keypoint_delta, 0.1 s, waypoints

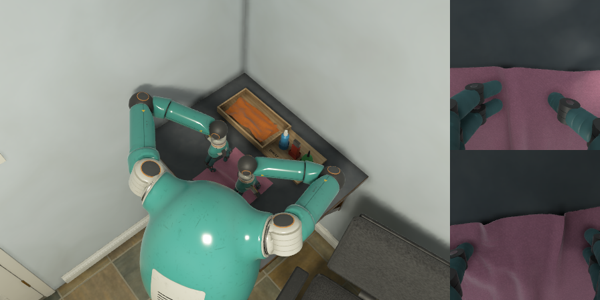R 56 1533 793, -1 100 -1, -79 -1 -62, 126, tips 0 -69 148, 12 74 147, -12 74 147. L -51 1517 939, -2 100 -1, 79 2 62, 51, tips 0 35 145, 12 -34 147, -12 -33 147. Base. Camera 1550, -1 83 55, 100 2 0

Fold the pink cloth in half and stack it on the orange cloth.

R507504505502502501494499496t500493497i500500500m500500500 L502500501502500503495499497t500500500i500499500m500500500 B500500500
